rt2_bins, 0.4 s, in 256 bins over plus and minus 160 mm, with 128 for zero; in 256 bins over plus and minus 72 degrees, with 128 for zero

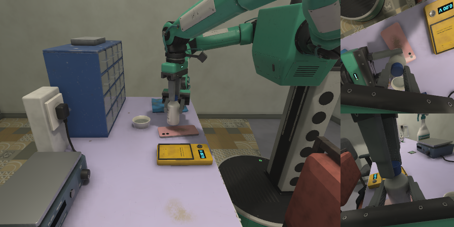R 570 220 92, 17 97 -17, 98 -18 0, 44. L 568 215 142, 0 0 -100, 53 85 0, 27. Camera 618 888 375, -5 -91 -41, -100 4 3

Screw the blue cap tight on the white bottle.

0 128 128 128 128 128 132 174 128 128 128 128 128 112 216
